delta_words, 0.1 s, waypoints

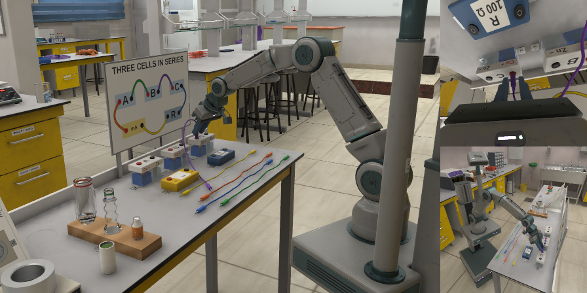R -86 429 1542, -43 81 41, -69 0 -72, 22. Base. Camera 530, 0 30 95, 100 2 0

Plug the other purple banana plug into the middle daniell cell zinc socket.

R right 14 up 39 near 43 tipnear 12 tipleft 9 B500500500
